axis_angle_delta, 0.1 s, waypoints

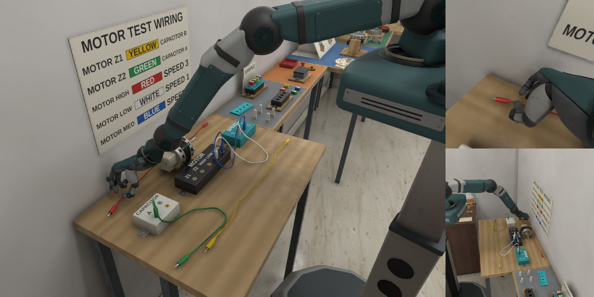R 568 508 869, -9 43 -90, 98 21 0, 8, tips 18 30 106, 18 63 108, 6 43 74. Camera -113 794 1492, 57 -60 -56, -72 -69 0

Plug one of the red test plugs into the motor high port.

position: -0.1 0.6 -0.4; rotation: -0.48 0.57 0.66 0.6; gripper: 0.8; thumb: 0.0 0.0 0.0; index: -0.1 0.0 0.0; middle: 0.0 0.0 0.0
